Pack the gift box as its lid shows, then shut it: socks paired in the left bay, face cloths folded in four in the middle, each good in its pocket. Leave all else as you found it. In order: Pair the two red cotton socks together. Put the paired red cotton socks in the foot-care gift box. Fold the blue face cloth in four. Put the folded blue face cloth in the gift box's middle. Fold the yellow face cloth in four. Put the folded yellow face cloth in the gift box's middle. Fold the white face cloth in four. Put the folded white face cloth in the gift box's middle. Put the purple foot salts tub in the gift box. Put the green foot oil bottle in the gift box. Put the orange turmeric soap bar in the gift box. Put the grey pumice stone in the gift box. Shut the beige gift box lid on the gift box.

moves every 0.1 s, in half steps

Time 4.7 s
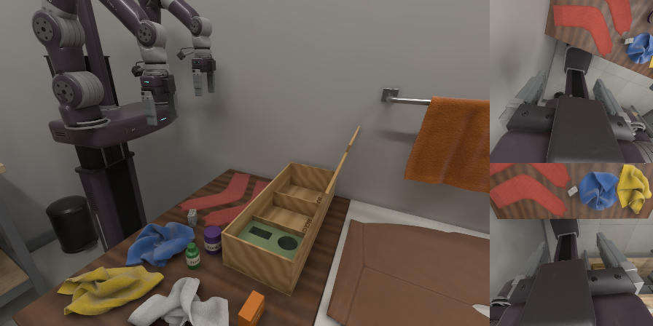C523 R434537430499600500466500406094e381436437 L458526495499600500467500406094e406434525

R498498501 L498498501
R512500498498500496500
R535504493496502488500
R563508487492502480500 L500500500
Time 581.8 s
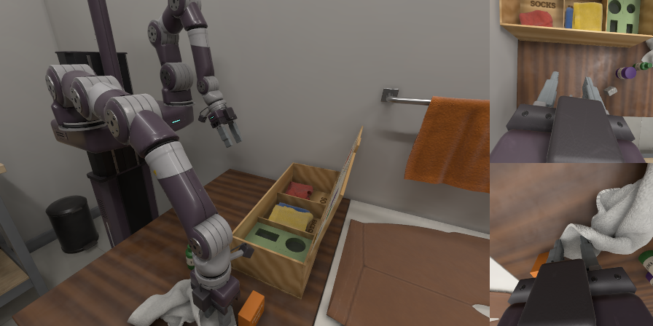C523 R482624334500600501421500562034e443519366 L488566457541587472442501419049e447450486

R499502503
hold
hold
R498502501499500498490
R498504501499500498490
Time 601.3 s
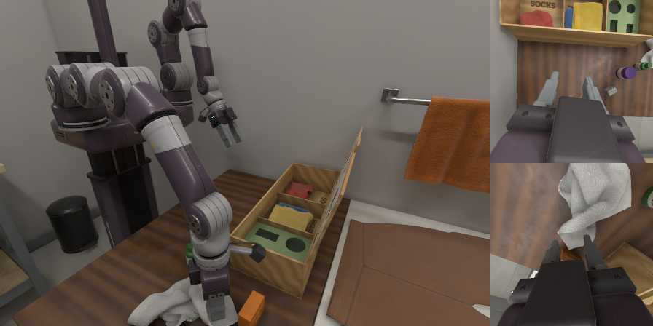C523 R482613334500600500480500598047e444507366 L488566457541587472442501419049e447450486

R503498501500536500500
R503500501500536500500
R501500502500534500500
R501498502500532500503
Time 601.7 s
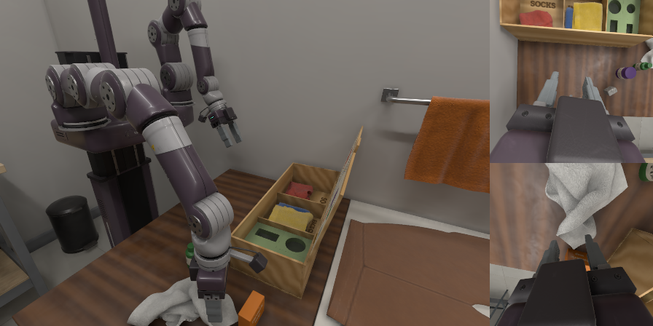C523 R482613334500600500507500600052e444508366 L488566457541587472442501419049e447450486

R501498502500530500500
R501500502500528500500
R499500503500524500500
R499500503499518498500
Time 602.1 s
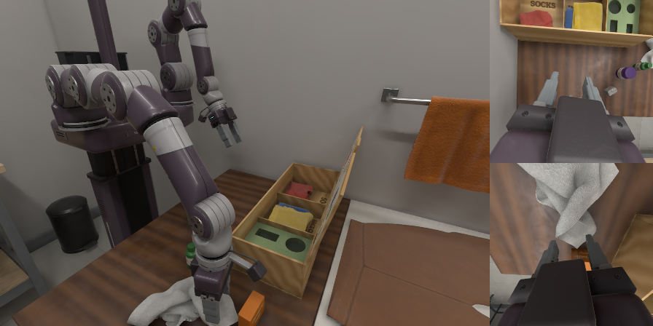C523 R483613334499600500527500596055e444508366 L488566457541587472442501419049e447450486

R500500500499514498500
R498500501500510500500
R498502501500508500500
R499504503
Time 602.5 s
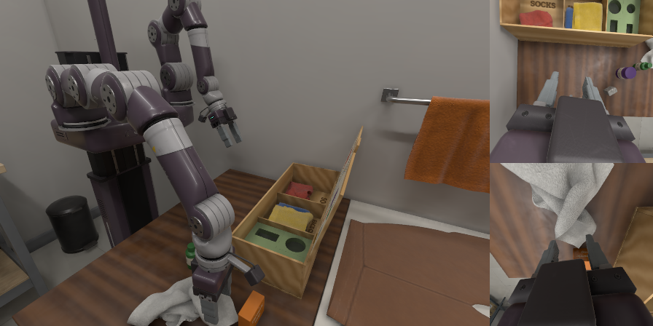C523 R483614334500600500535500594055e444509366 L488566457541587472442501419049e447450486

R499506503500502500500
R498510501500502500500
R498512501500504500500
R498512501
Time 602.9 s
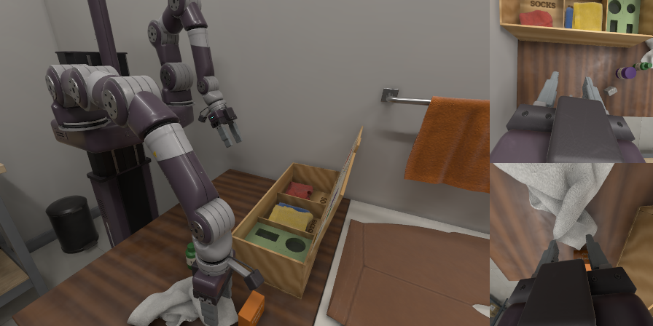C523 R483616334500600500537500593055e444511366 L488566457541587472442501419049e447450486

R498512501
R498512501
R499514503
R499518503
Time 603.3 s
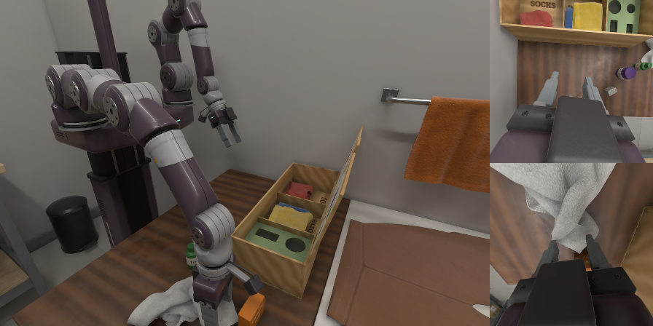C523 R483619334500600500537500593055e444514366 L488566457541587472442501419049e447450486

R498518501
R498514501
hold
hold
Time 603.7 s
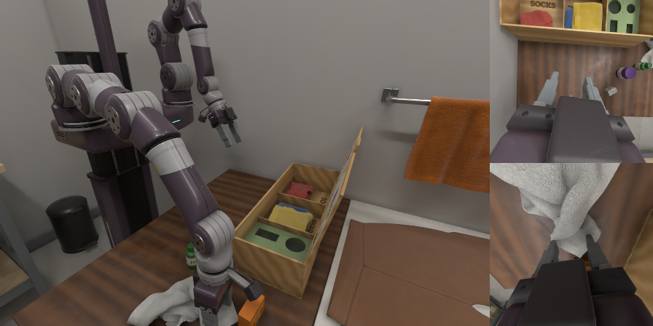C523 R483623334500600500537500593055e443518367 L488566457541587472442501419049e447450486

hold
hold
R500500500
R500504500
R498506501
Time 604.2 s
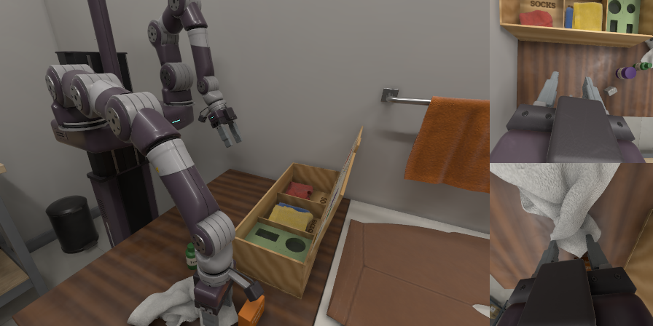C523 R483623334500600500537500593055e443519367 L488566457541587472442501419049e447450486

R497506504
R499506503
R499506503
R498506501
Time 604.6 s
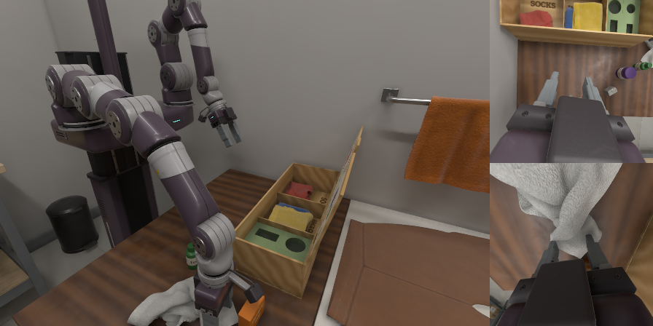C523 R483624334500600500537500593055e443520367 L488566457541587472442501419049e447450486

R498498501
hold
hold
hold
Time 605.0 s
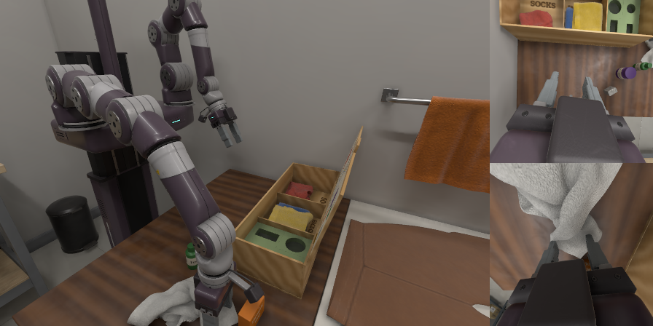C523 R483624334500600500537500593055e443520367 L488566457541587472442501419049e447450486

hold
hold
hold
R498502501
hold
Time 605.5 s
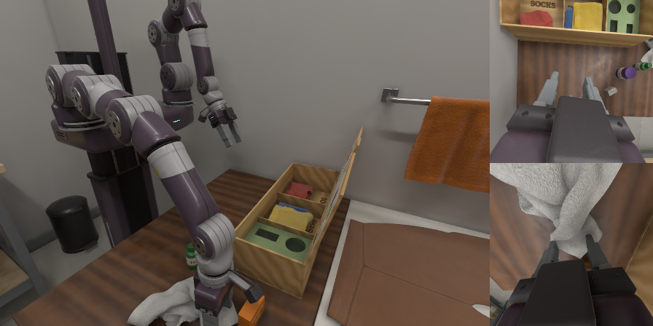C523 R483624334500600500537500593055e443520367 L488566457541587472442501419049e447450486

R498502501
R498504501
hold
hold
R498502501500500500490
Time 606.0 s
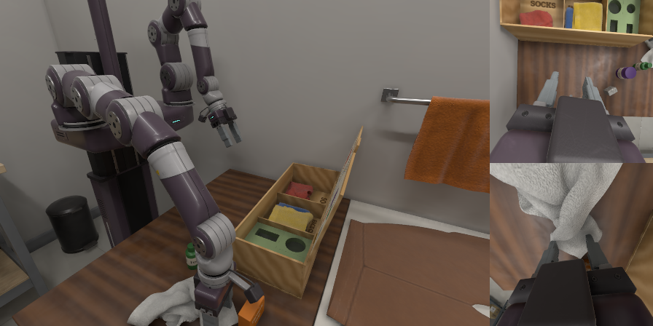C523 R483624334500600500537500593055e443521367 L488566457541587472442501419049e447450486

R499504503
R499504503
hold
R499504503502500499490
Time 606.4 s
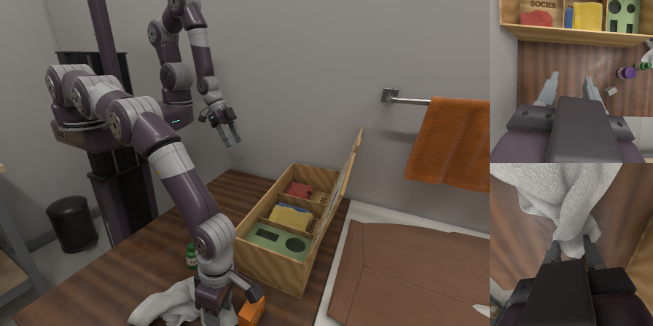C523 R483624334499600499537501593045e443521367 L488566457541587472442501419049e447450486

R501504502502500499490
hold
hold
R501504502499500498490
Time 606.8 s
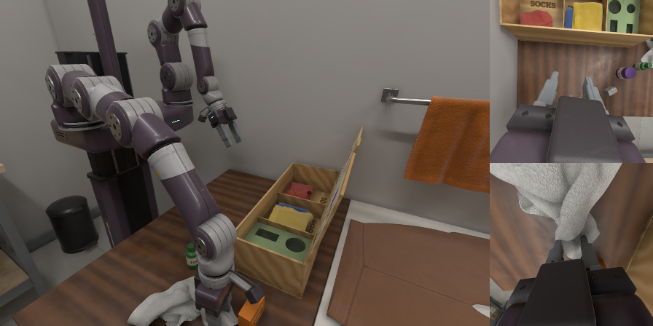C523 R483624334499600500537500593036e443522367 L488566457541587472442501419049e447450486

R501504502499500498490
R501504502501500497490
R499502503502500499500
R499504503500500500491
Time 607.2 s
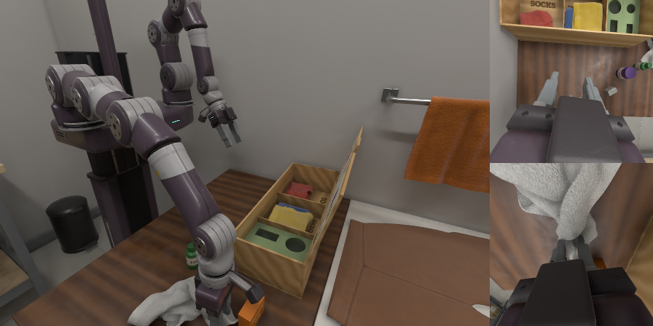C523 R483624334500600500537500593025e443521367 L488566457541587472442501419049e447450486

hold
R501504502
hold
R500502500502500499492
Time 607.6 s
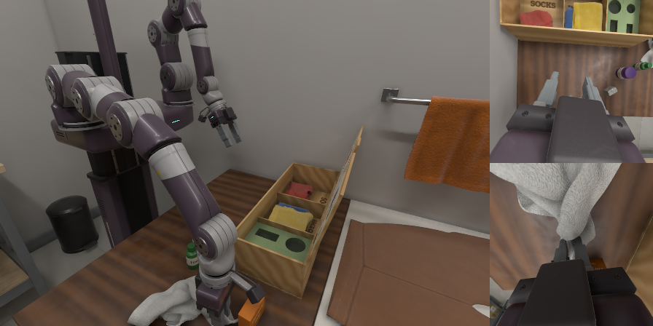C523 R483624334499600499537501593017e443522367 L488566457541587472442501419049e447450486

hold
R500504500499500498495
R501504502499500498500
R501502502
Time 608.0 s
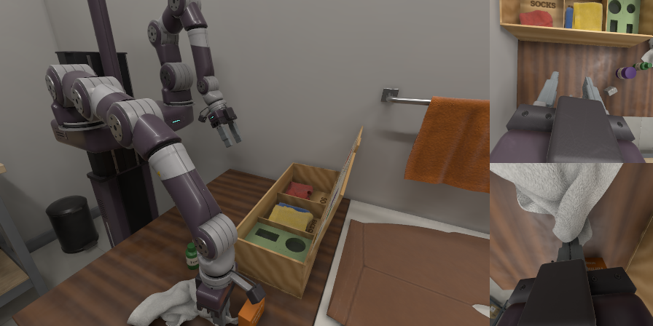C523 R484624334500600500537500593006e443522367 L488566457541587472442501419049e447450486

hold
R503504501
hold
hold
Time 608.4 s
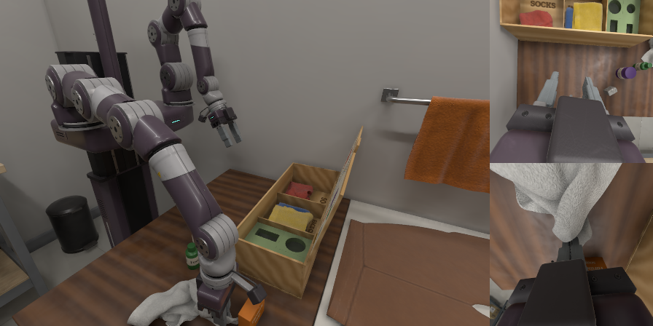C523 R484624334500600500537500593006e443523367 L488566457541587472442501419049e447450486

hold
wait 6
R498498501
R498492501
R497484499
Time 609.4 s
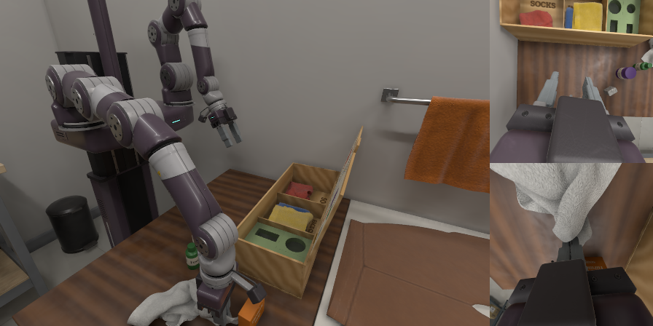C523 R484624334500600500537500593006e443522367 L488566457541587472442501419049e447450486

R496470500499500498500
R489456501499498498500
R485442501499496498500
R481430503499492498500
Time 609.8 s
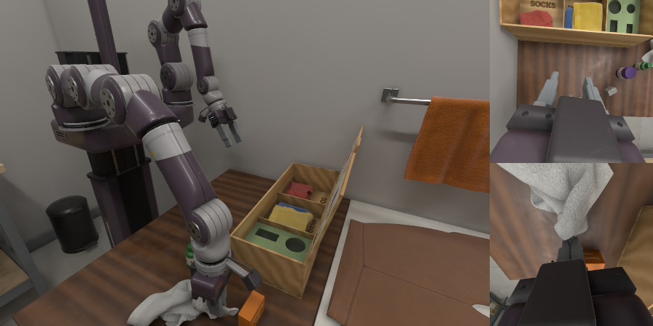C523 R482614334501600499535500594006e443510366 L488566457541587472442501419049e447450486

R478422505499490498500
R475416504499490498500
R473414505497490499500
R474416507497490499500
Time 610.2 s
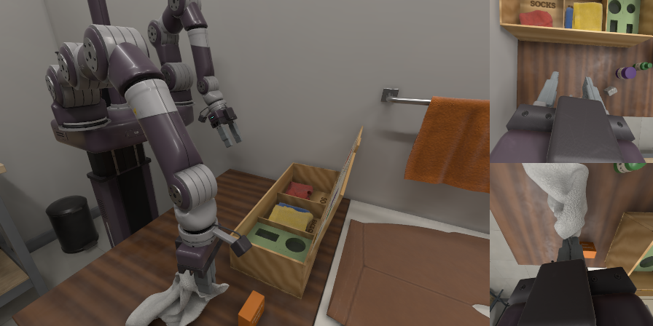C523 R477597335503600497528502596006e441491366 L488566457541587472442501419049e447450486

R475416509497488499500
R473418509497486499500
R471416509496484497500
R469414510496482497500
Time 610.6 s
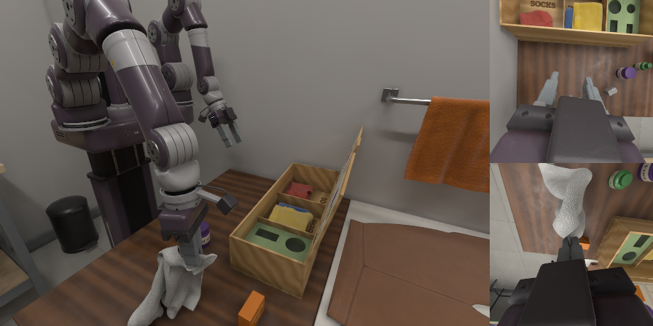C523 R471581336506600495518504598006e435473369 L488566457541587472442501419049e447450486

R468414512497482499500
R469414514496480500500
R470416516496480500500
R470418516496478500500
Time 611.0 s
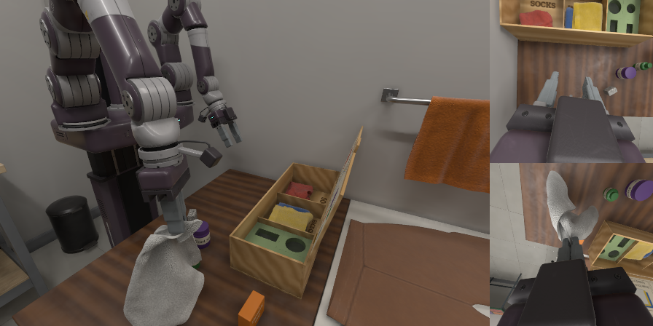C523 R466565339508599493506506600006e427458375 L488566457541587472442501419049e447450486

R473418517496478502500
R475422517498478501500
R476424519498478501500
R478424523496478500500
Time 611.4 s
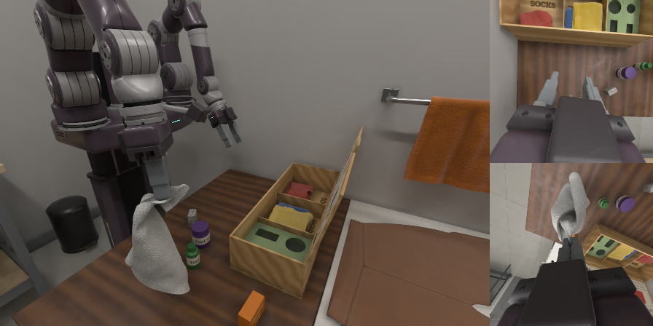C523 R460548343510599492489509599006e418446382 L488566457541587472442501419049e447450486

R479426525496478502500
R482430525496478502500
R484432526498478501500
R484436526498478501500
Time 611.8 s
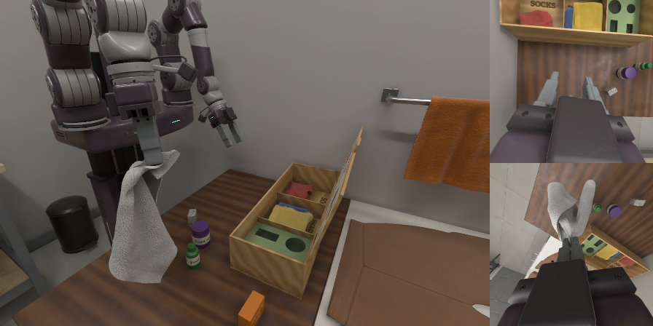C523 R457534348511599491474512596006e410438391 L488566457541587472442501419049e447450486

R485444524498480501500
R491464514498486501500
hold
hold
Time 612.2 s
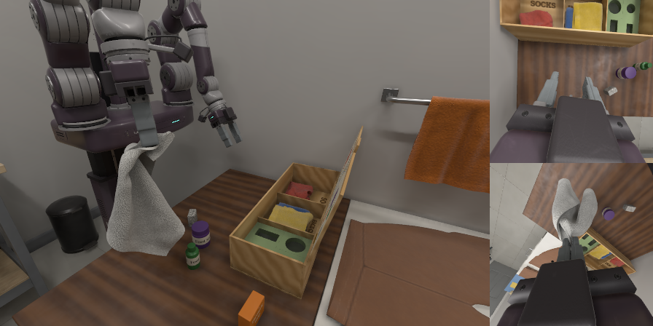C523 R455528350511599491467512593006e405435395 L488566457541587472442501419049e447450486

hold
R499498503
hold
hold
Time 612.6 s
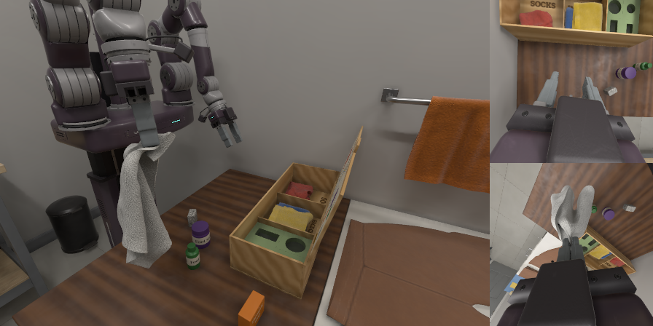C523 R455528350511599491467512593006e405435396 L488566457541587472442501419049e447450486

hold
hold
hold
hold
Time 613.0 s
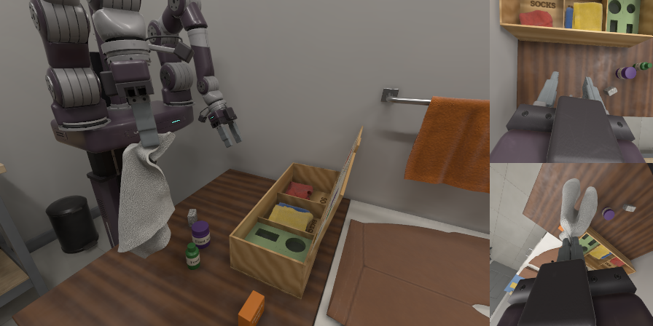C523 R455528350511599491467512593006e405435396 L488566457541587472442501419049e447450486

hold
hold
hold
hold
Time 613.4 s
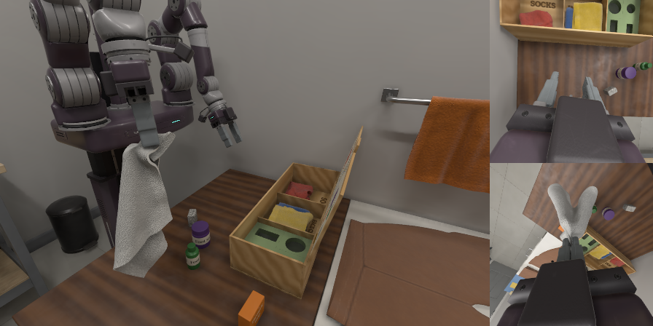C523 R455528350511599491467512593006e405435395 L488566457541587472442501419049e447450486

hold
hold
hold
hold
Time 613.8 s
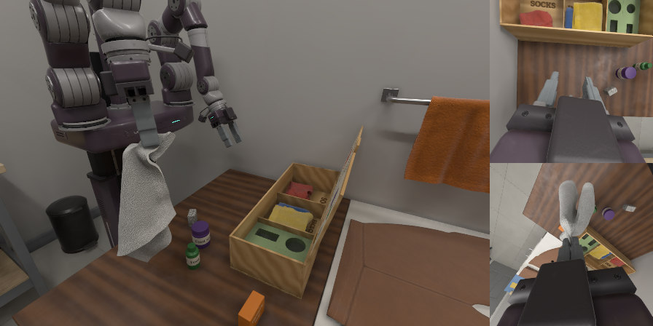C523 R455528350511599491467512593006e405435395 L488566457541587472442501419049e447450486

hold
hold
hold
hold
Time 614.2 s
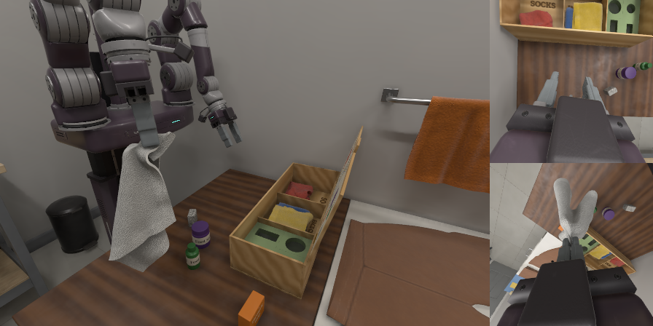C523 R455528350511599491467512593006e405435395 L488566457541587472442501419049e447450486

R498498501
hold
hold
hold
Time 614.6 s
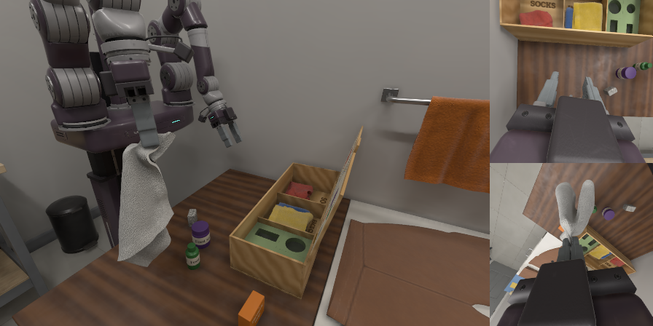C523 R455528350511599491467512593006e405435395 L488566457541587472442501419049e447450486

hold
hold
hold
hold
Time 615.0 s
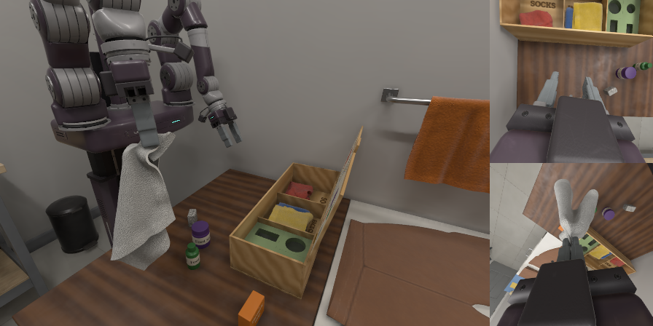C523 R455528350511599491467512593006e405435395 L488566457541587472442501419049e447450486

hold
hold
hold
hold
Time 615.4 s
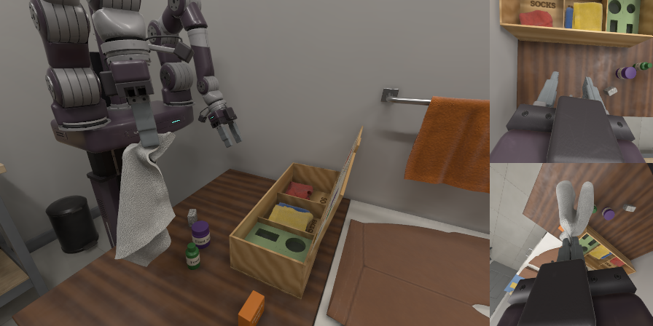C523 R455528350511599491467512593006e405435395 L488566457541587472442501419049e447450486

hold
hold
hold
hold
